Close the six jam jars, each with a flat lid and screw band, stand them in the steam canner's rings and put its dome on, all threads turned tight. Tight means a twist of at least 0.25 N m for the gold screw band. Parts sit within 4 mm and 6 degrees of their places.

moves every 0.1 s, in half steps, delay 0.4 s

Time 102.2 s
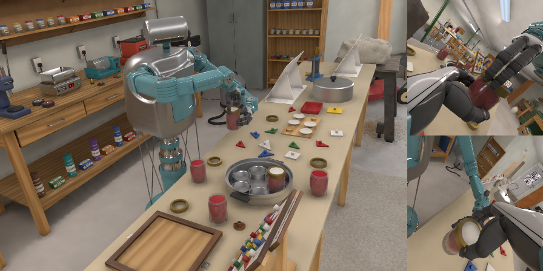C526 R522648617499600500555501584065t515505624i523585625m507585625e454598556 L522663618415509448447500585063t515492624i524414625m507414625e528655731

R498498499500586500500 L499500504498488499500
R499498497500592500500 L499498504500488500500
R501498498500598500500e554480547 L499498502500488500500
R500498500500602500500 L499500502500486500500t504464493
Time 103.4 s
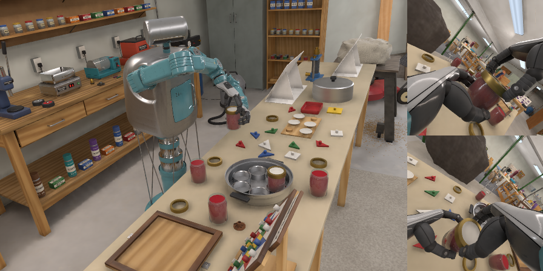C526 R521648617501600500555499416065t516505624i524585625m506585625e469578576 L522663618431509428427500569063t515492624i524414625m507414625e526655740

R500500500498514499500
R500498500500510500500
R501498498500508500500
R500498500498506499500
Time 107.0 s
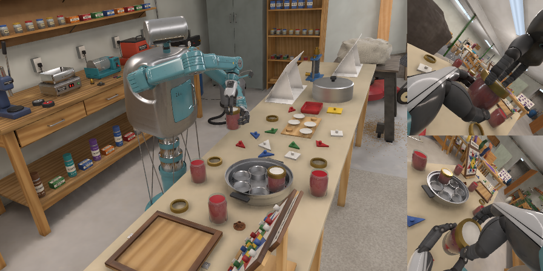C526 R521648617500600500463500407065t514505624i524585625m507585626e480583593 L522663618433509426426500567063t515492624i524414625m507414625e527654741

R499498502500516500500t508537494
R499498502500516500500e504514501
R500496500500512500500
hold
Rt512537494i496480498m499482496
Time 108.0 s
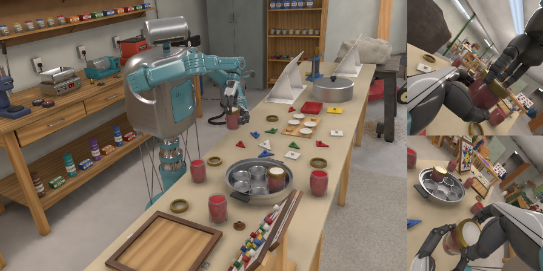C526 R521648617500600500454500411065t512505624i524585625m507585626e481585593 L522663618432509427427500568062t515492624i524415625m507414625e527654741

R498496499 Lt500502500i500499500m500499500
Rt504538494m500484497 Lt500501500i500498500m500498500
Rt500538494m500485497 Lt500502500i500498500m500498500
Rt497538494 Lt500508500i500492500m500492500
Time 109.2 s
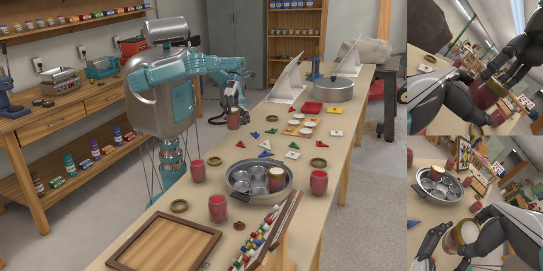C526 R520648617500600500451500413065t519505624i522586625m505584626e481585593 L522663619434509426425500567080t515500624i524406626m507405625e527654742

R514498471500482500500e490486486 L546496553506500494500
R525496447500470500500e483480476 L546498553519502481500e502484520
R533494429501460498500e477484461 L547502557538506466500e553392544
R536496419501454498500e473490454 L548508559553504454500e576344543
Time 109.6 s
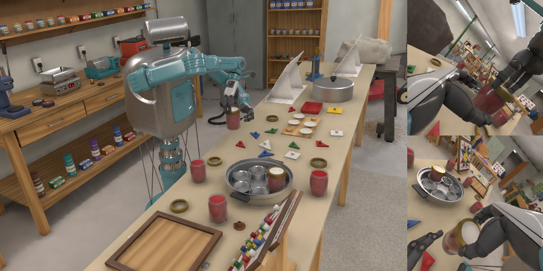C526 R521648617500600500452500412065t517505624i523586625m506585626e481585593 L529662627434509426425500567079t515500624i524407626m507406625e525654747

R539496418499452497500e471490453 L556510566559504446500e545390529
R538496420498452499500t500537494i499480498m501483496e469494452 L549512564560506444500e531390520
R539494416500450500500e465496451 L546516561564506438500
R542494407501448498500e461500445 L554514568568506431500
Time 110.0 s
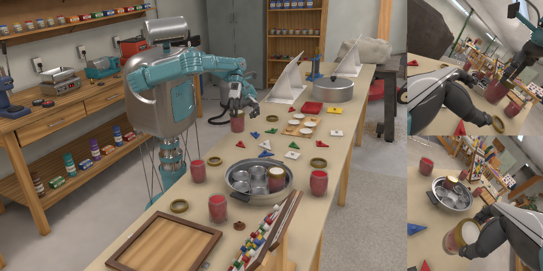C526 R527648603500600500478500402065t516505624i523586626m506585626e477582586 L540663639437540433427500569079t515500624i524407626m507406625e533636757

R546494403501444498500e460502447 L551516563566504431500
R545494405499444497500e460508449 L543516556560506437500
R545494405499444497500e466514456 L533514542547506452500
R548496404501444498500e469518461 L522510528532504466500
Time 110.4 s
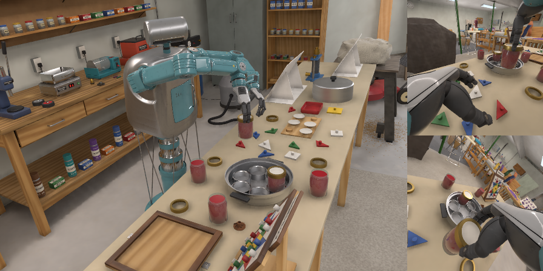C526 R535648588499600500509500400065t515505624i524586626m507585626e472581579 L549668652458581460430500572078t515500624i524407626m507406625e537621760

R548494404501444498500 L510506514517502480500
R545494405501446498500
R544492409501448496500
R541494417501452496500
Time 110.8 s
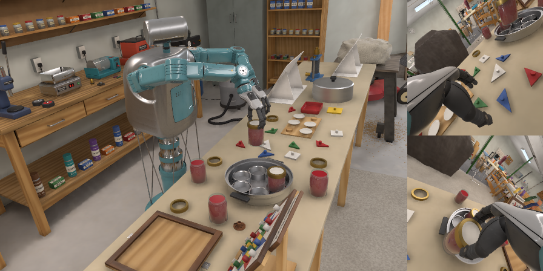C526 R544647568499600500548500412065t515505624i524586626m507585626e464583568 L560671664494600495432500573079t515500624i524407626m507406625e539614758

R533494435499462497500
R524496457499474497500
R513496479501486498500
R504496493
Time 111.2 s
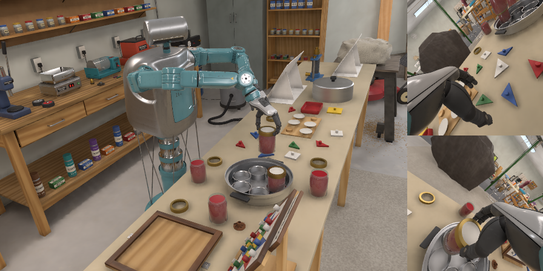C526 R553647548499600500577501436065t514505624i524586626m507585626e461590563 L561672665501600500432501574079t515500624i524407626m507406625e540614756

hold
Rt503537494
hold
hold
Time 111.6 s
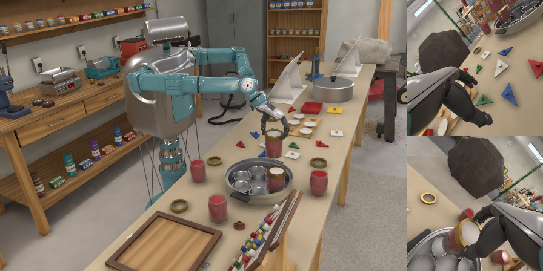C526 R557647540499600500587500450065t514505624i524586626m507585626e464596565 L561672665500600500432500574079t515500624i524407626m507406625e540614756

hold
R504512501
R508530502
R507544504
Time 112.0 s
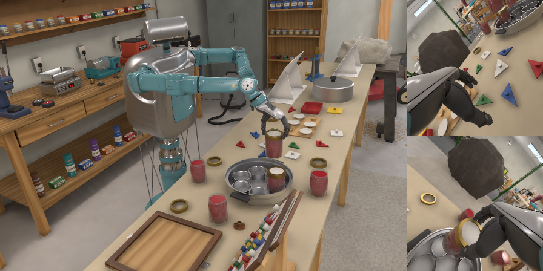C526 R557647540500600500587500450065t514505624i524586626m507585626e464596565 L561672665500600500433500574079t515500624i524407626m507406625e540614756

R506544502501500498500t504537494
R502546501e503518503
R500546500
R500546500
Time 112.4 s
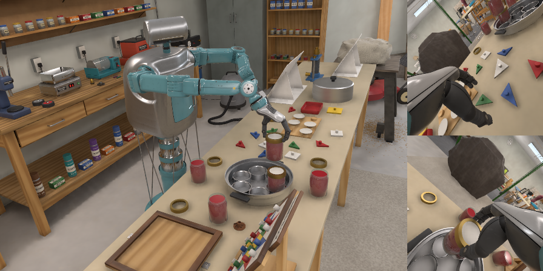C526 R558651540500600500587500450065t514505624i524586626m507585626e465598565 L561672665500600500432500574079t515500624i524407626m507406625e540614756

R500546500
R502538501
R499532502
R499516502
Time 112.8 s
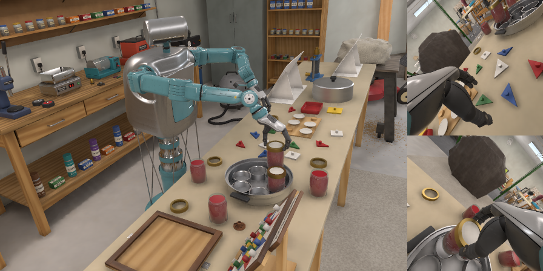C526 R558661540500600500586500450065t516505624i524586626m507585626e466602566 L561672665500600500432500574079t515500624i524407626m507406625e540614756

hold
hold
R500496500
hold
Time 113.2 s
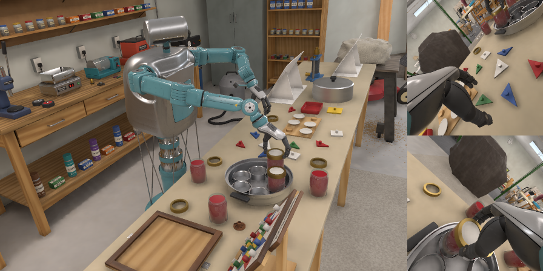C526 R559670540500600500587500450065t516505624i524586626m507585626e467607567 L561672665500600500433500574079t515500624i524407626m507406625e540614756

R500500500
R500502500
R499506502
R499508502
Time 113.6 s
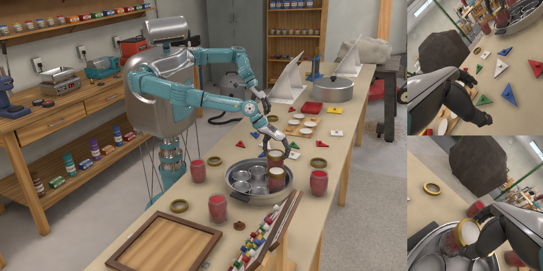C526 R559670540500600500587500450065t516505624i524586626m507585625e467608567 L561672665500600500433500574079t515500624i524407626m507406625e540614756

R500508500
R500508500
R500508500
R500508500
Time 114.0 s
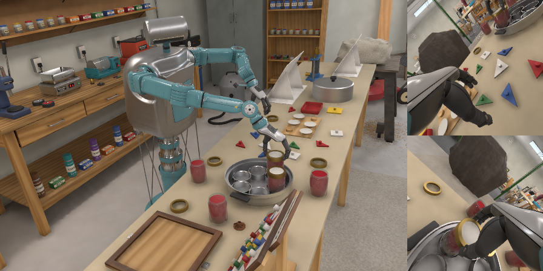C526 R559671541501600500587500450065t516505624i524586626m507585625e467608567 L561672665500600500433500574079t515500624i524407626m507406625e540614756

R500506500
R500506500499500502500
R500508500
R499508502
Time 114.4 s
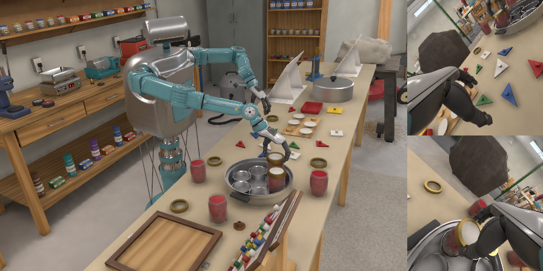C526 R559674540500600500587500450065t516505624i524586626m507585625e468610568 L561672665500600500433500574079t515500624i524407626m507406625e540614756

R498508499
R498506499
R500504500
R502502501
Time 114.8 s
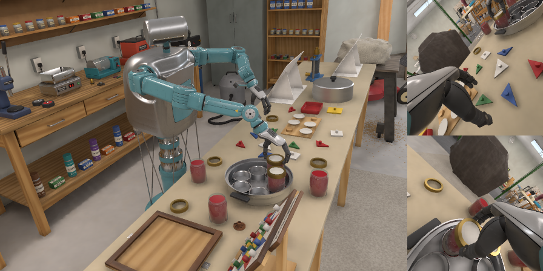C526 R559676540500600500587500450065t516505624i524586626m507585625e469612569 L561672665500600500432500574079t515500624i524407626m507406625e540614756

R500502500
hold
hold
hold
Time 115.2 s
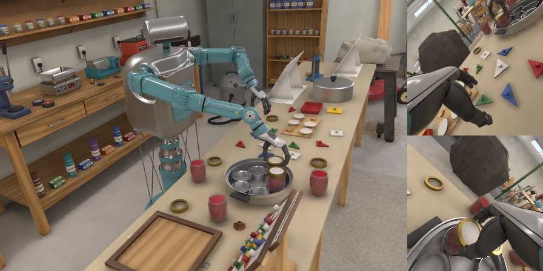C526 R559678540500600500586500450065t516505624i524586626m507585625e469613569 L561672665500600500433500574079t515500624i524407626m507406625e540614756

R500500500t501528497i498485498m500487497
Rt500510500i499495500m500495499
Rt500499500i500501500m500501500
Rt500499500i500501500m500501500
Rt500499500i500502500m500502500
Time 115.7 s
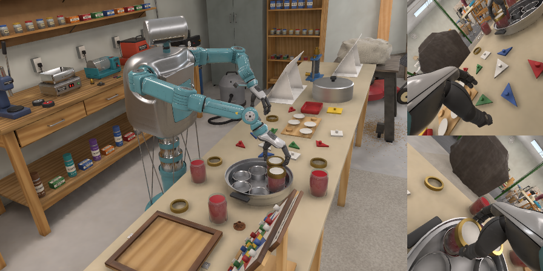C526 R559678540500600500587500450065t516505624i524586626m507585625e469613569 L561672665500600500433500574079t515500624i524407626m507406625e540614756

Rt500499500i500502500m500502500
Rt500495500i500506500m500506500
Ri500507500m500507500
Rt499498500i500504500
Rm500502500
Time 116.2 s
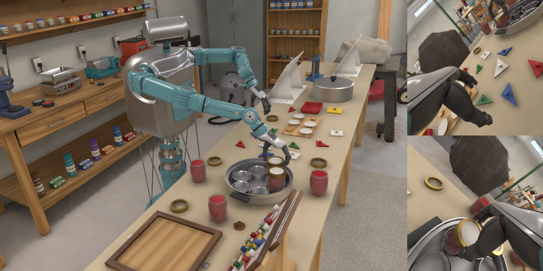C526 R559678540500600500586500450071t516502624i524588625m507587625e469613569 L560672665500600500433500574079t515500624i524407626m507406625e540614756

R500496500t499502500 L503500503t500501500i500498500m500499500
R500476500 L518502510500494500500
R497456503t500498500i500503500m500503500 L537504522500486500500
R479452519t500496500i500504500m500505500e468448462 L561508534500476500500
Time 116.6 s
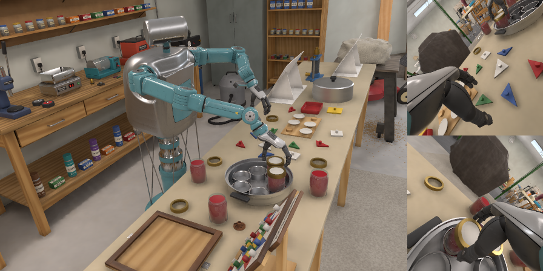C526 R559678540500600500586500450081t515498624i524594625m507594625e469613569 L560672665500600500433500574079t515500624i524407626m507406625e540614756

R457464535i500504500 L578510546500470500500
R431484551 L587512551500468500500
R416498566 L589512551500466500500
R410506572 L590510552500466500500
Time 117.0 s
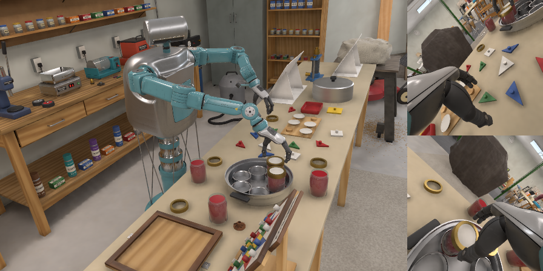C526 R558672541500600500586500450082t515498624i524595625m507595625e468610568 L566673668500600500428500569081t515501624i524405626m507406625e539614757

R410508572e436480465 L590510552500466500500
R410510572e443484473 L590512552503466499500e506498487
R410510572e450490478 L590512552503464499500e509498480
R413508569e455496482 L589510550501464498500e510502476
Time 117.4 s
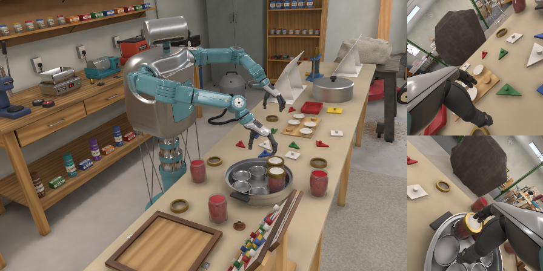C526 R544669552500600499587499450088t515495624i524598625m507599625e455600557 L584675678500600500414500550081t515501624i524405626m507406625e538615759

R419508564e463502486 L589512550501466498500e512508470
R435506551e474504490 L589512550501468498500e514508463
R455506536e487502496 L583514548501468498500
R477504518 L564528535501474498500
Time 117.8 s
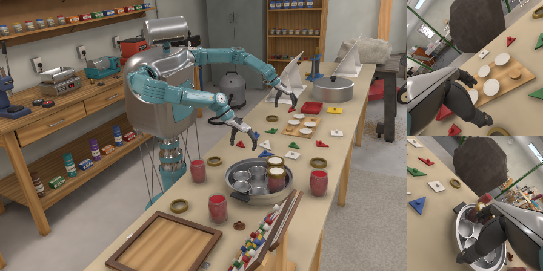C526 R525671567501600500586499450088t515495624i524598625m507599625e442597551 L603677690499600500404499527081t515501624i524405626m507406625e539615757

R492502506 L543544522501484498500
L524546512501492498500
L509540505
L500524500
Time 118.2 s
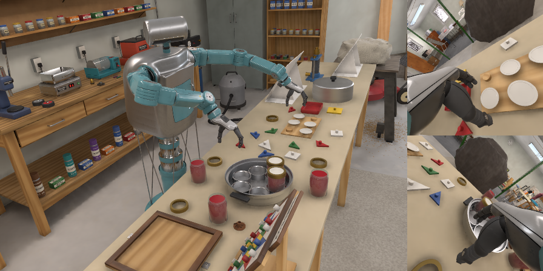C526 R513672577501600500587500450088t515495624i524598625m507599625e436597548 L620680700499600500400499504081t515501624i524405626m507406625e542617750

hold
hold
hold
hold
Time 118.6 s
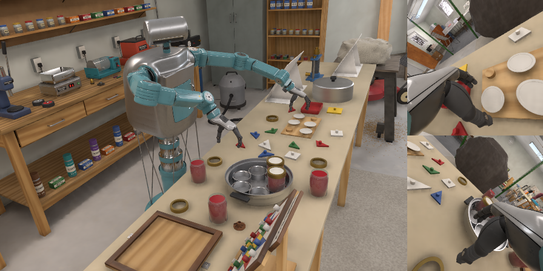C526 R513672577500600500586500450088t515495624i524598625m507599625e436597548 L625689702499600500400499498081t515501624i524405626m507406625e543621743

L500510487
L500518475
L497524476
L498526487
L499528496
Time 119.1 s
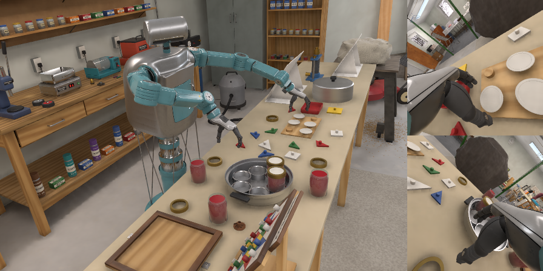C526 R513672577500600500587500450088t515495624i524598625m507599625e436597548 L625690702500600500400500498081t515501624i524405626m507406625e543622743

L501526498
L500516500
hold
hold
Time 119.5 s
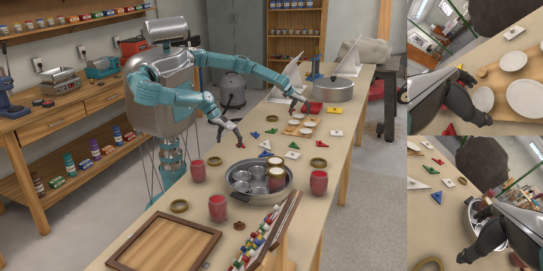C526 R513672577500600500587500450088t515495624i524598625m507599625e436597548 L624695698500600500400500498081t515501624i524405626m507406625e543624739

Lt500497500i500502500m500503500
Lt500495500i500504500m500505500
Lt500495500
Lt500495500i500504500m500505500
Lt500495500i500504500m500505500
Lt500495500i500504500m500505500
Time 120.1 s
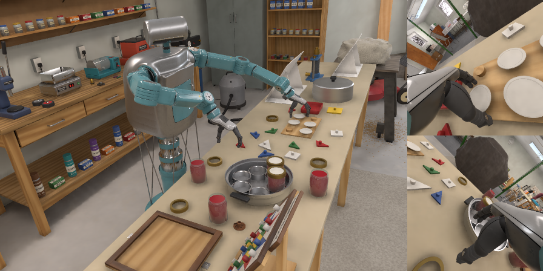C526 R513672577500600500587500450088t515495624i524598625m507599625e436597548 L624698698500600500400500498080t515501624i524406626m507406625e543626738

Lt500495500i500504500m500505500
Lt500495500i500504500m500505500
Lt500501500i500504500m499500500
Lt500501500i500504500m500499500
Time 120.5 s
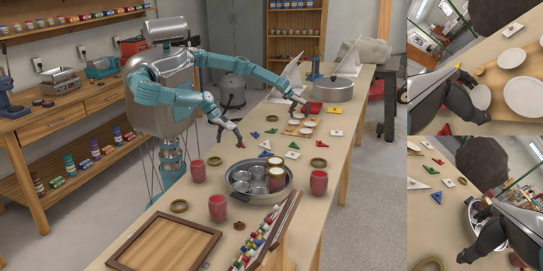C526 R513672577500600500587500450088t515495624i524598625m507599625e436597548 L624698698500600500400500498067t515494624i524411626m507413625e543626738

Li500499500
Lt500496500i500499500m500502500
hold
Lt500497500i500501500
hold
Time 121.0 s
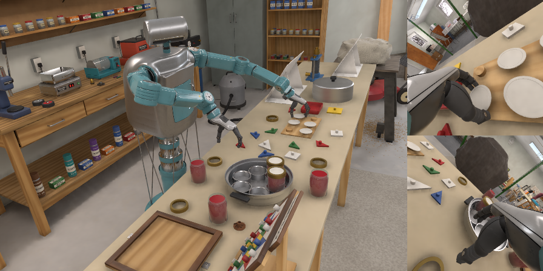C526 R513672577500600500587500450088t515495624i524598625m507599625e436597548 L624698698500600500400500498063t515494624i524416626m506414625e543626738

hold
R500490500 L500478500
R500482500 L501454503
R500478500 L505440518
R499482502 L509440537e500464534
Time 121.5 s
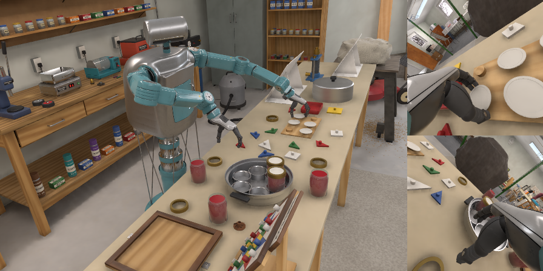C526 R513672577500600500587500450088t515495624i524598625m507599625e436597548 L624698698500600500400500498062t515492624i524415626m506415625e543626738

L518442562
L524444581
R500500500 L527448593
L527448593
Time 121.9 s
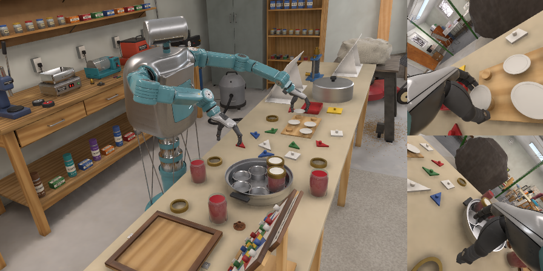C526 R513669577500600500586500450088t515495624i524598625m507599625e435596548 L625688700500600500400500498062t515492624i524415626m506415626e543623741

L526450590
L524452583
L519464565
L513476546500498500500
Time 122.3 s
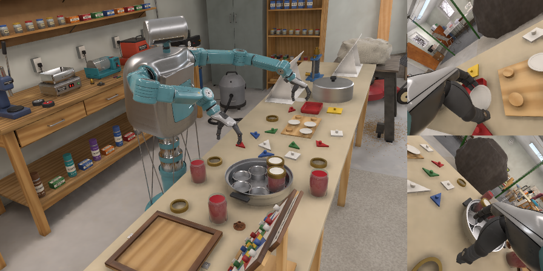C526 R513668577500600500587500450088t515495624i524598625m507599625e435595548 L630677717500600500400500498062t515492624i524415626m506415626e542617750

L507488523
hold
L500500500501500498500
hold
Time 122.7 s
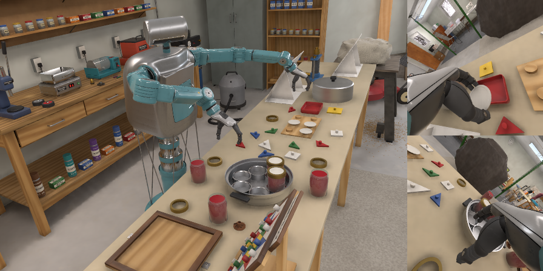C526 R513668577500600500587500450088t515495624i524598625m507599625e435595548 L634668732500600500400500498062t515492624i524415626m506415626e541613754

L500500500
B501499497
B503497490
B506493479
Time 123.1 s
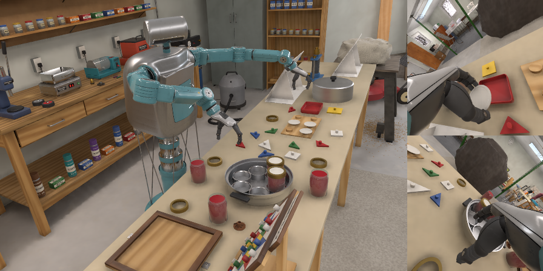C526 R513668577500600500587500450088t515495624i524598625m507599625e435595548 L635667734500600500400500498062t515492624i524415626m506415625e541613754

B509489467
B512485457
B514482448
B516480440
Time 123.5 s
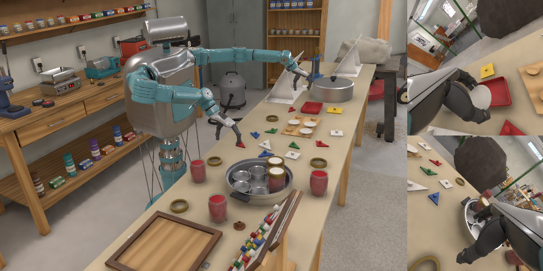C526 R511668574500600500585500448088t515495624i524598625m507599625e434595547 L636667729500600500400500500062t515492624i524415626m506415626e542613752

B517478433
B518475428
B519474425
B520474423
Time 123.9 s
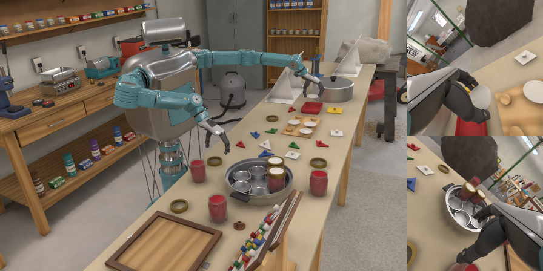C526 R497668555500600500577500437088t515495624i524598625m507599625e418595540 L642667690500600500401500514062t515492624i524415626m506415626e551613729

B520474423
B520474425
B519475428
B517477433
